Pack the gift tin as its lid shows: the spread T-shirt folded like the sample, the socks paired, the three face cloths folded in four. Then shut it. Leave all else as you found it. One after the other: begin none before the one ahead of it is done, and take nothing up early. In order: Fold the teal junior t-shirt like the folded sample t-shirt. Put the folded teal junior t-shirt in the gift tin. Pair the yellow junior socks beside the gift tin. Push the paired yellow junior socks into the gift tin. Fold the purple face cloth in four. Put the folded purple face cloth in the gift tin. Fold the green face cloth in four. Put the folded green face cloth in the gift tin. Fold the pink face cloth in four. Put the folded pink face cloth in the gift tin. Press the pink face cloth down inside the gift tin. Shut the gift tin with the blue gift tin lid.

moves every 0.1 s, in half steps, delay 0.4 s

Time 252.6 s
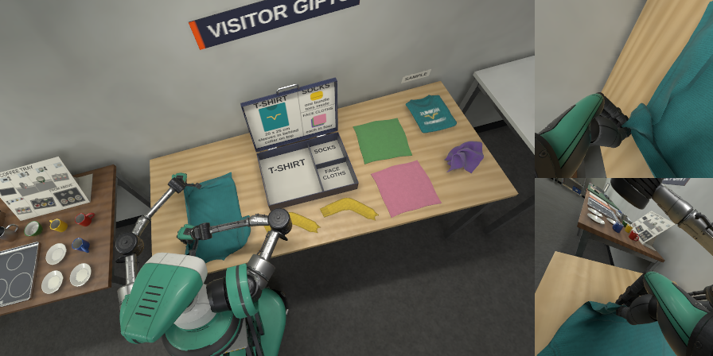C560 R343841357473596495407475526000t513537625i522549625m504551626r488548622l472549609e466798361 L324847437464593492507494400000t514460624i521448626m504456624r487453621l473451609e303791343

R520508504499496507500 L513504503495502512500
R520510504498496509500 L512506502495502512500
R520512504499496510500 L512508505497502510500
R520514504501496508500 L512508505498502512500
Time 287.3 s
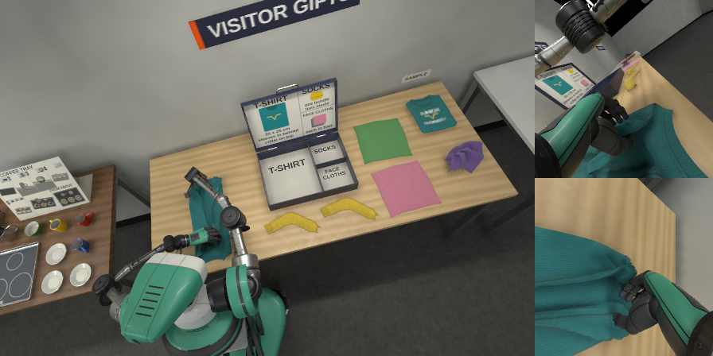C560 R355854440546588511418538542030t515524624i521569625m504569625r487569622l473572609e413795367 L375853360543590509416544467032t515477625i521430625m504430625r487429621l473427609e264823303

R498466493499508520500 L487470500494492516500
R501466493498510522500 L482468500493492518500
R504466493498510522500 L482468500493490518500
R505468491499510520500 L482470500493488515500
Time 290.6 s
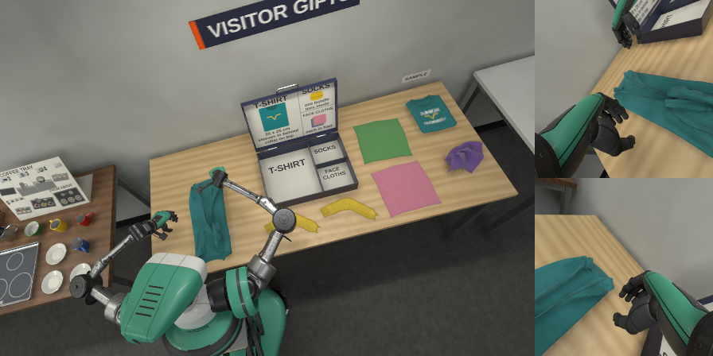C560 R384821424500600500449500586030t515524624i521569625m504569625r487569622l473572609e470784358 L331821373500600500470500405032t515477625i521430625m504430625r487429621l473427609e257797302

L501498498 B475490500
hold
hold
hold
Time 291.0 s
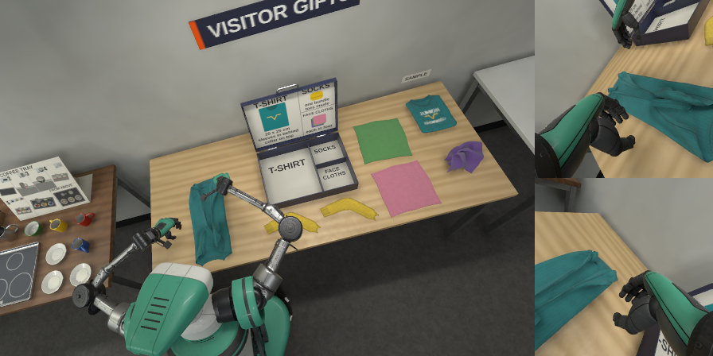C560 R392820411500600501448499586030t515524624i521569625m504569625r487569622l473572609e477784346 L339820360500600501470501405032t515477625i521430625m504430625r487429621l473427609e265797290

hold
hold
hold
R499502502500502500500
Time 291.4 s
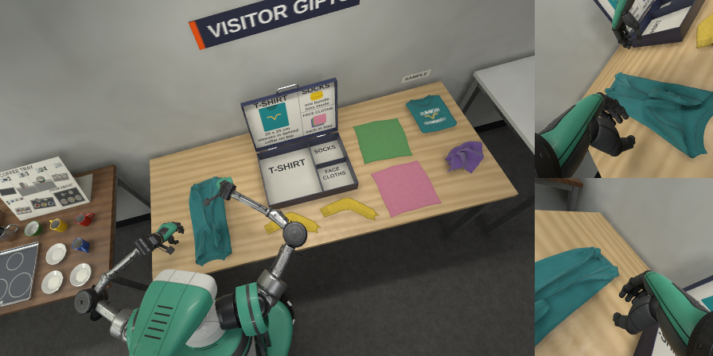C560 R393822411500600499448501586030t515524624i521569625m504569625r487569622l473572609e479784344 L340821360500600500470500405032t515477625i521430625m504430625r487429621l473427609e267798288

hold
hold
hold
R499500492500496500500t500501500i500498500m500499500r500497499l500499500 L503502500500502500500t500497500i500502500m500502500r500501500l500502500
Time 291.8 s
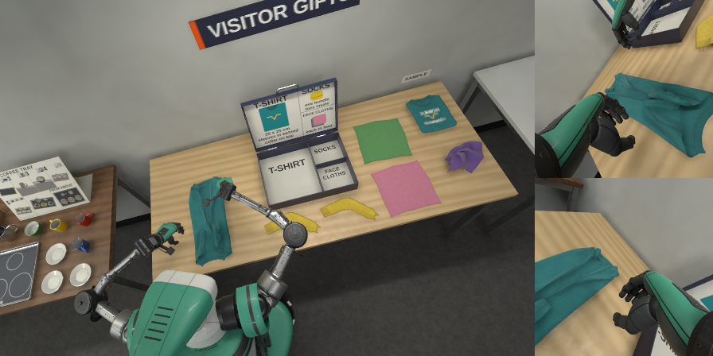C560 R394820409500600500449500586030t515524624i521569625m504569625r487569622l473572609e479784343 L341821359500600500470500405032t515477625i521430625m504430625r487429621l473427609e267797288

R497502485500492500500t500504500i500495500m500496500r500494499l500495500 L503506503500506500500t500494500i500505500m500505500r500504500l500505500
R494506476500488500500t500504500i500495500 L505512504500508500500i500505500m500505500
R493508468500484500500t500504500i500495500m500496500r500496500l500495500 L507514504500510500500t500494500i500505500m500505500r500504500l500505500
R492512462500482500500t500504500i500496500m500496500l500496500 L509518502500514500500t500497499i500502500m500501500r500505500l500505500
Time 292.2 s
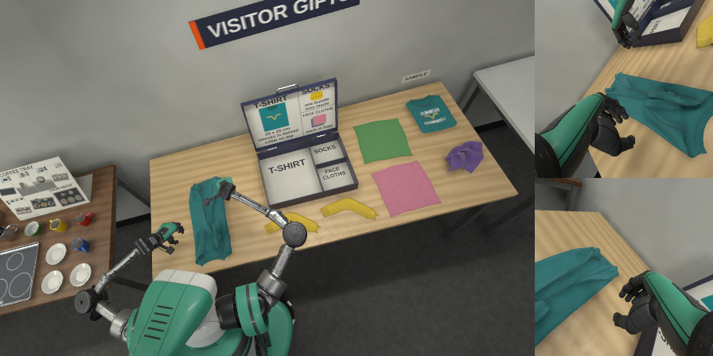C560 R393821409500600500448500586029t515525624i521569625m504569625r487569622l473572609e479784344 L341821359500600500470500405031t515476625i521430625m504430625r487429621l473427609e267798288

R492514462500480500500t500502500i500498500m501500500 L507520504500516500500t501488496i500507498m500503499
R491518461500478500500t501511497i500494498m501497499 L509522505500514500500t500497499i500502499m500501499
R491522461500478500500t500501500i500499500m501500500 L509524505500514500500t500491498i500505499m500503499
R491524461500478500500t500507498i500496499m500497500 L509526505500514500500t501487496i500507498m500504499
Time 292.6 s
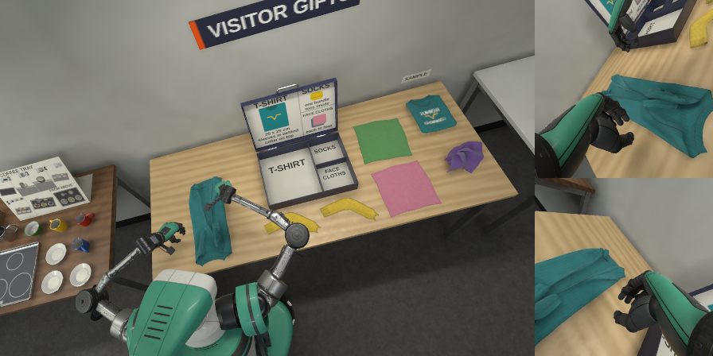C560 R392822403500600500439500580019t515530624i521563625m504564625r487563621l473566609e482785342 L342824360500600500462500407018t515469625i521436625m504436625r487435621l473434609e267799288

R492524462500478500500t499496502i500503501m499500501 L507528504500514500500t501485495i500508498m500505499
R492526462500478500500t499497501 L507528504500516500500t499510503i500496502m500499501
R492528462499478502500 L506528502501516498500i500494502
R491530464499478502500 L506528502501514498500
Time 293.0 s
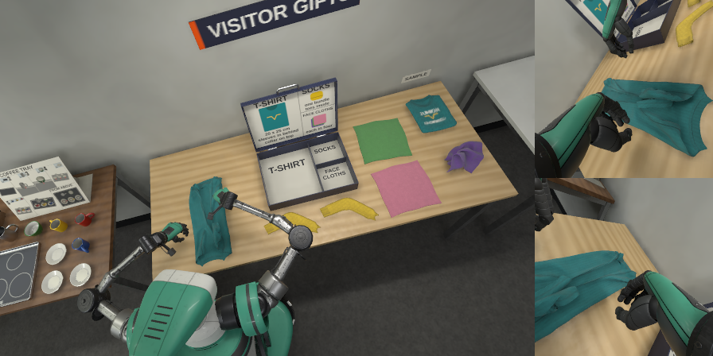C560 R390827395500600501428500569011t516535623i521559625m505562625r487563621l473564609e485788340 L344829361500600500453500412002t516458621i521443624m504439624r488437621l473436609e267801289

R491528464500478500500e507504495 L506530502500514500500
R491530464498478499500 L507530504500514500500
R493532465498480499500 L507532501500514500500
R491536467500482500500 L507532501500514500500
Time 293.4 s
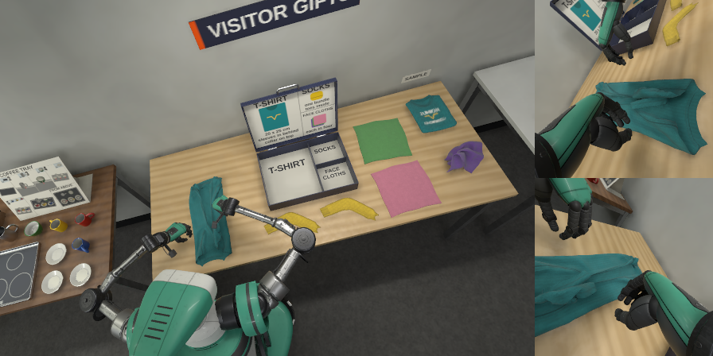C560 R388833387499600500417499556015t515532624i521562625m504562625r487563621l473564609e487791339 L345835361500600500443500418013t515467624i521439625m504438625r488437621l473436609e268804288

R493540468500484500500 L507534501500512500500
R493544468500486500500 L506538502500512500500e503508500
R493546468500486500500 L506538502500512500500
R493542474500488500500 L504534501500510500500
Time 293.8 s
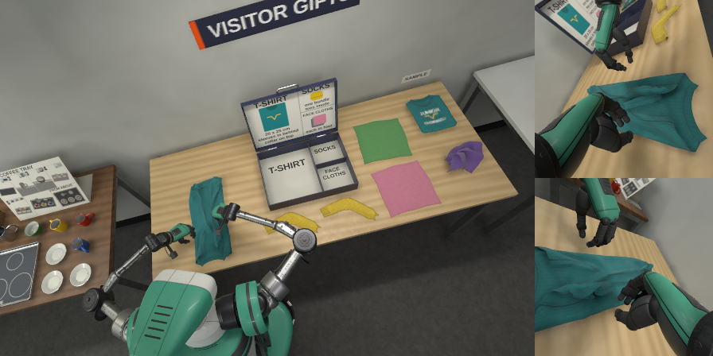C560 R387840379500600500410500543015t515532624i521562625m504562625r487563621l473564609e488792338 L347842362500600500435500424015t515468624i521438625m504438625r488437621l473436609e268807289

R495538478500490500500 L504530498500508500500
R496528483500492500500 L503522500
R496520489500494500500 L502516501501504498500
hold
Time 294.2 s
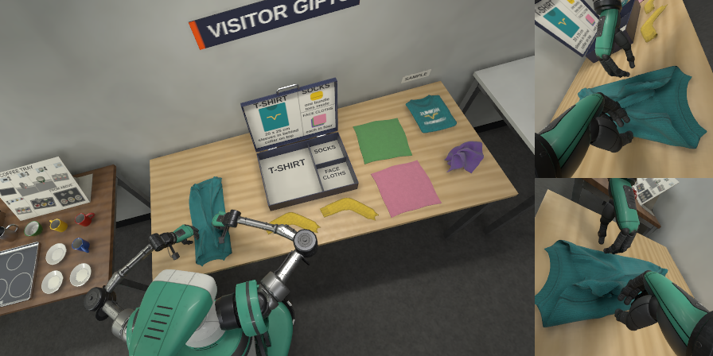C560 R385849373500600500406500534015t515532624i521562625m504562625r487563621l473564609e488796338 L348850362500600499428500430015t515468624i521438625m504438625r488437621l473436609e269809289

R500502497
hold
hold
R500504500 L501504498
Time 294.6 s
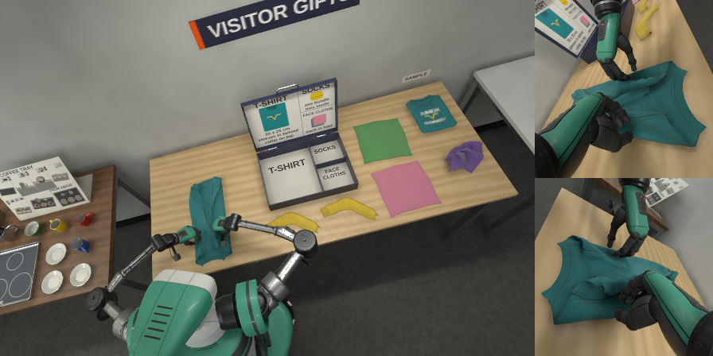C560 R384854370500600500405500530015t515532624i521562625m504562625r487563621l473564609e488797338 L348854362500600500426500433015t515468624i521438625m504438625r488437621l473436609e269811289

R500510500 L500510500
R500512500 L500514500
R500512500 L500512500
R500512500 L501512498
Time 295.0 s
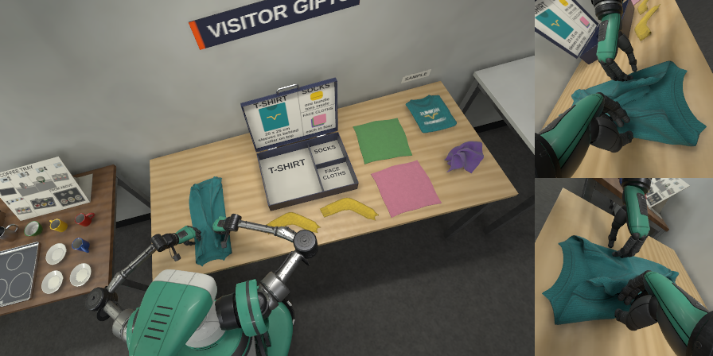C560 R384854370500600500405500530015t515532624i521562625m504562625r487563621l473564609e488797338 L348854362501600500426500432015t515468624i521438625m504438625r488437621l473436609e269811289

R500512500 L500510497
L498506499
hold
L500502500
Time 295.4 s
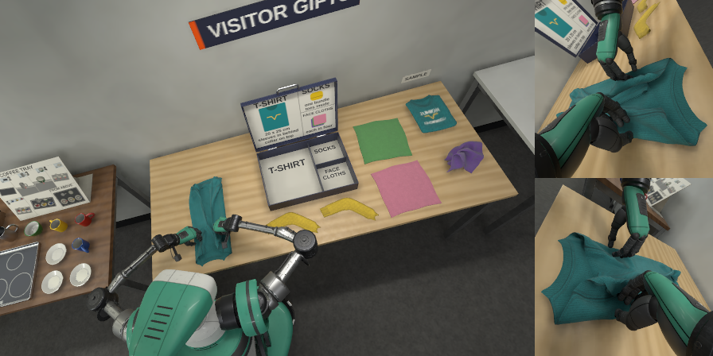C560 R384857370500600500405500530015t515532624i521562625m504562625r487563621l473564609e488799338 L348857362501600500426500432015t515468624i521438625m504438625r488437621l473436609e269812288

Rm501500500
hold
hold
Rt501500500
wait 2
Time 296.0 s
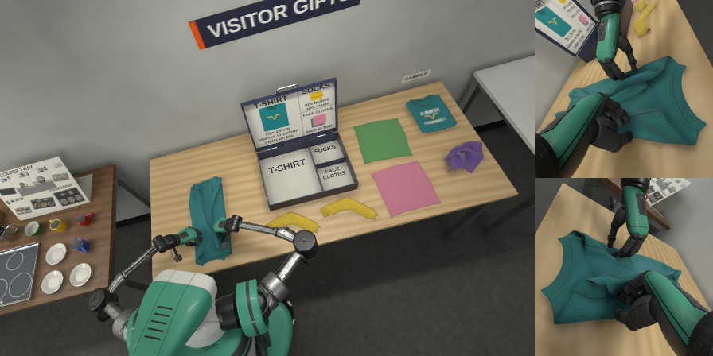C560 R384857370500600500405500530015t515532624i521561625m505562625r487563621l473564609e488799338 L348858362501600500426500432015t515468624i521438625m504438625r488437621l473436609e269812288

R501502496 L501502496m500500501
R502502491m499500500 L501502493
R504504485 L503502487
R504502483 L504502483
R505502478m500501501 L505502478t500501500
R506502477t500499501 L505502475
R505502475 L505502475
